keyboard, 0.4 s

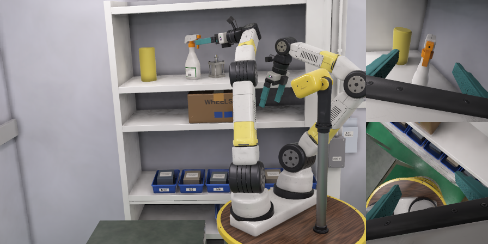R 369 408 1862, -22 95 22, 71 0 71, 110. L 102 142 2106, -77 13 62, 63 0 78, 110. Camera 1709, -1 25 97, 100 6 0

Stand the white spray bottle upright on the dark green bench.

R> d1 f1 L> d5 r8 w5 i2 j3
